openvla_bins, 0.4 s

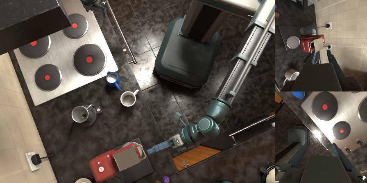R -201 -384 1183, 0 15 99, -93 -35 6, 80. L 62 230 966, -79 43 44, -46 7 -89, 40. Camera 1353, 0 -16 -99

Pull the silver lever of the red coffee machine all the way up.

128 133 160 128 128 128 255 128 133 159 128 128 128 127
